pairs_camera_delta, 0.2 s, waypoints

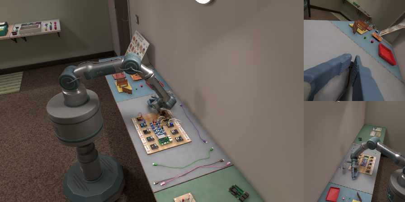R -11 0 1762, -52 -5 85, 70 -59 40, 9. Base. Camera 1063, -3 -81 -58

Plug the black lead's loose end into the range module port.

position x=+0 y=+0 z=-2 rotation rx=+0.2 ry=+0.0 rz=+0.1 grip=-3 | base forward=+0 left=+0 turn_left=+0.0
